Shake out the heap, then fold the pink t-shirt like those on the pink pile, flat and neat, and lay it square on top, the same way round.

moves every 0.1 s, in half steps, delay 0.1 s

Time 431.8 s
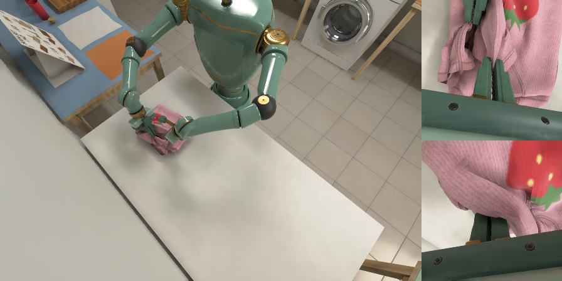C565 R429717361525591468561511579002e414666450 L453710358451581532558503581004e549653355

hold
hold
L502498501500500500490
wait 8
L500492500
R504500501 L498484499
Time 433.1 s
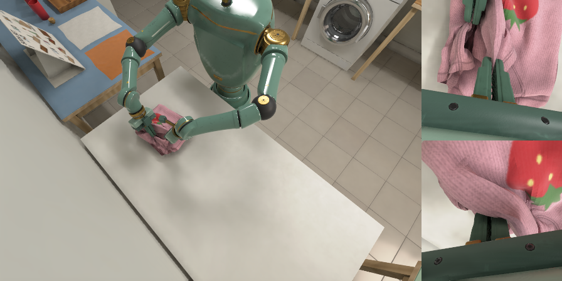C565 R429717361525591468561511579002e414666450 L453710358451581532558503581003e549652355

R506500502 L498478499498500499500
R508502503 L500476500
R508502503 L500476500
R509504502500498500514 L498476499
R506504502500498500508 L498482499
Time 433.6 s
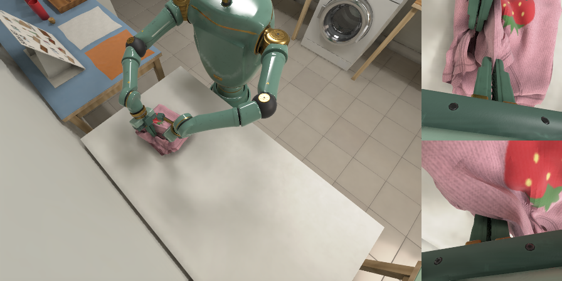C565 R430718361525591468561511579002e414667450 L453705357451581532558503582003e549649355

R503502502500500500506 L500488500
L500492500
R500500500
hold
hold
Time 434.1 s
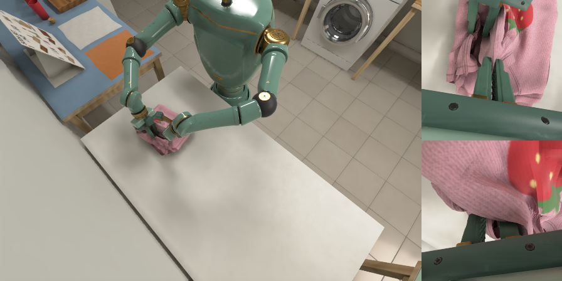C565 R431718361526591468560511579017e414667450 L452702357451581532558503582003e549648355

R502498504
R502496507500500500504
R502492507
R501488508
R497482508500500500496
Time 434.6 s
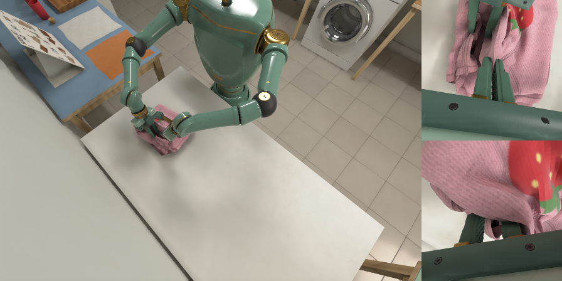C565 R431718362526591468560511579021e413667451 L452702357451581532558503582003e549648355

R492476504
R488472499
R484472495500500500503
R479472492
R472474487499500502504 L500498500
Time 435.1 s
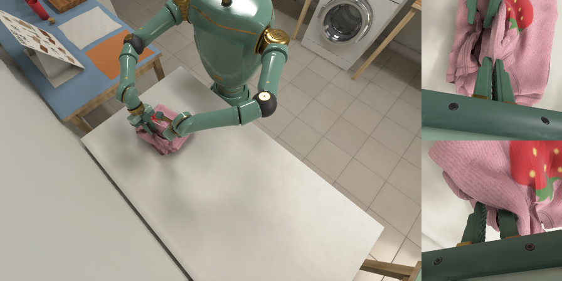C565 R429712362526591468560511579020e412664451 L452702357451581532558503582003e549648355

R466474479 L497498498
R461476476500500500504 L495500496
R461476479 L495500496
R465480484502500501500 L496498495
R472482487 L496498495
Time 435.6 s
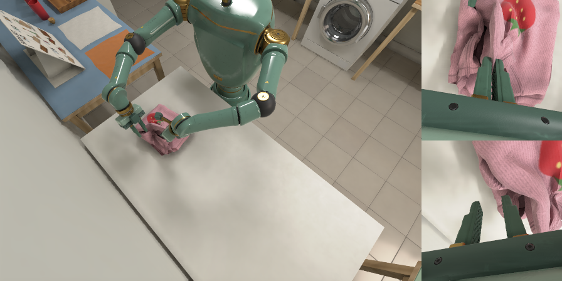C565 R418705357526591468560511579028e418657444 L451702356451581532558503581003e547648355

R483488492 L498500496
R491492498
R497498500499500502505 L500498500
hold
R502500501500500500497
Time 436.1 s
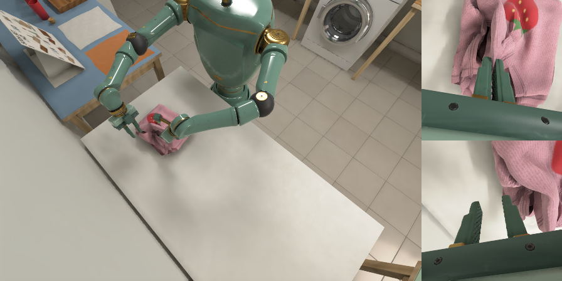C565 R415702355525591468560511579033e420655442 L451702355451581532558503582003e547649355

hold
hold
R505502496500500500497
R512506494500500500491
R519510492
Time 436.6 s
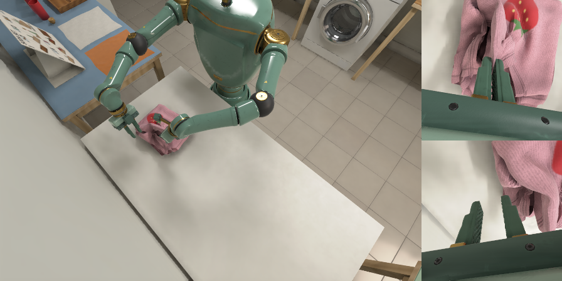C565 R416703354525591468560511579021e421656441 L451702355451581532558503582003e547649355

R523514489500502500495
R524516488
R524516491500500500494
R525518493
R525518493
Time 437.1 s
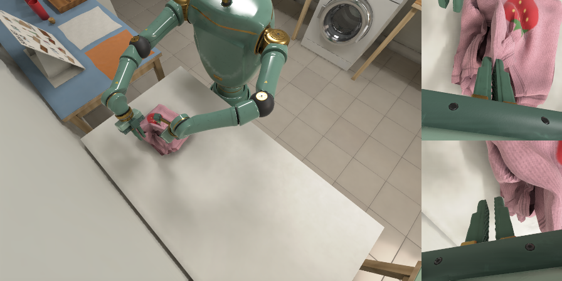C565 R422707352525592469561510579010e424658439 L451702355451581532558503582003e547649355

R526518495
R525518496
R524520498
R527520500498500499497
R524518505
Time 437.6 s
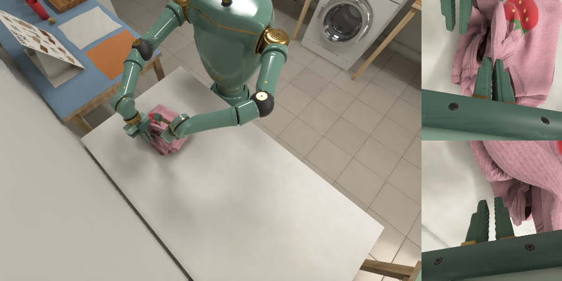C565 R428713350525592469560510579010e425661439 L451702355451581532558503582003e547649355

R522516511
R521514518
R522510521
R521508523
R519508524e482520521
